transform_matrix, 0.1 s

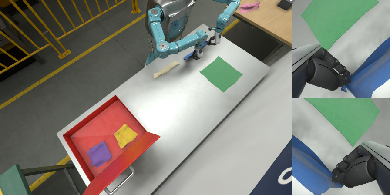R 461 -108 89, -49 -1 -87, 87 2 -50, 0, tips 16 40 125, 23 52 126, 7 50 126. L 457 96 90, -49 -2 -87, -87 -2 49, 0, tips 17 -40 125, 22 -53 126, 3 -46 124. Base. Camera 839 -872 1039, -32 21 -92, 63 78 -4
right matrix: -0.023 0.869 -0.495 0.461 1.000 0.019 -0.014 -0.108 -0.003 -0.495 -0.869 0.089; gripper: 0.000; thumb: 0.016 0.040 0.125; index: 0.023 0.052 0.126; middle: 0.007 0.050 0.126
left matrix: 0.022 -0.870 -0.493 0.457 -1.000 -0.016 -0.016 0.096 0.007 0.494 -0.870 0.090; gripper: 0.000; thumb: 0.017 -0.040 0.125; index: 0.022 -0.053 0.126; middle: 0.003 -0.046 0.124
base: 0.000 0.000 0.000

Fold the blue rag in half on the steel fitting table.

right matrix: -0.023 0.865 -0.501 0.475 1.000 0.018 -0.014 -0.107 -0.003 -0.501 -0.865 0.075; thumb: 0.019 0.072 0.109; index: 0.019 0.030 0.116; middle: 0.005 0.040 0.119
left matrix: 0.022 -0.866 -0.500 0.471 -1.000 -0.018 -0.013 0.097 0.002 0.500 -0.866 0.075; thumb: 0.019 -0.070 0.110; index: 0.019 -0.028 0.115; middle: 0.005 -0.039 0.120
